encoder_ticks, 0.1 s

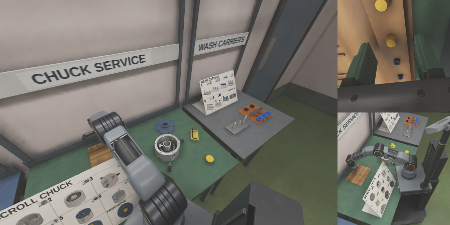R joints 16 63 64 -1 53 102, 622 -158 37, 0 -1 -100, 89 -46 0, 54. Torso joints 579. Base. Head -59 41. Camera -17 94 765, 39 -65 -65, -86 -51 0
2225,2767,2780,2042,2645,3210,54,579,0,0,2048,1374,2512

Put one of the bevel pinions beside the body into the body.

2241,2709,2832,2042,2651,3134,38,578,0,0,2048,1374,2513
